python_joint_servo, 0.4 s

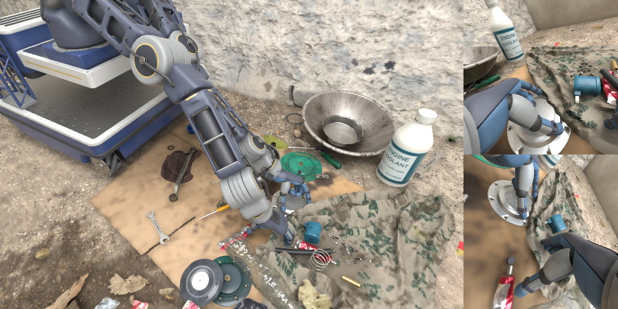R joints 7 106 -26 31 -109 -36 103, 832 -231 25, -17 -6 -98, 89 42 -18, 81, tips 13 -11 103, 18 89 104, 2 89 105, -11 90 102. L joints -40 118 -60 31 4 11 134, 867 -106 27, 42 -40 -82, -69 -72 0, 46, tips 13 1 105, 13 -79 106, 5 -36 62, -8 -34 56. Torso joints 13. Camera 943 -597 657, -37 63 -68, 87 49 -2
right.servo_j([0.115, 1.842, -0.447, 0.542, -1.895, -0.628, 1.789])
right.gripper.move(0.081)
right.move_thumb(0.013, -0.011, 0.103)
right.move_index(0.018, 0.089, 0.104)
right.move_middle(0.002, 0.089, 0.105)
right.move_ring(-0.011, 0.090, 0.102)
left.servo_j([-0.696, 2.056, -1.049, 0.534, 0.068, 0.192, 2.344])
left.gripper.move(0.046)
left.move_thumb(0.013, 0.001, 0.105)
left.move_index(0.013, -0.079, 0.106)
left.move_middle(0.005, -0.036, 0.062)
left.move_ring(-0.008, -0.034, 0.056)
torso.move(0.013)

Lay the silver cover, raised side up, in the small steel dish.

right.servo_j([0.112, 1.839, -0.435, 0.578, -1.887, -0.617, 1.762])
right.move_thumb(0.013, -0.010, 0.103)
right.move_middle(0.003, 0.089, 0.106)
left.servo_j([-0.643, 2.059, -0.943, 0.457, -0.274, 0.226, 2.567])
left.move_index(0.013, -0.079, 0.105)
left.move_middle(0.005, -0.036, 0.063)
